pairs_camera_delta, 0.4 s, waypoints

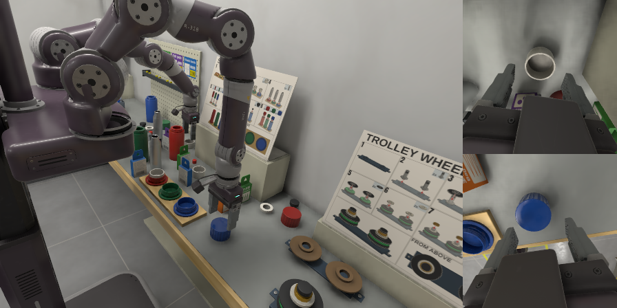R -28 187 754, -11 88 46, 65 41 -63, 76. L -214 -100 1289, -11 88 46, 56 43 -71, 75. Base. Camera 598, 10 -88 -46

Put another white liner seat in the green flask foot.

R: position x=+0 y=+0 z=+0 | L: position x=-4 y=+30 z=+15 rotation rx=-0.1 ry=+0.0 rz=+0.0 | base forward=+0 left=+0 turn_left=+0.0
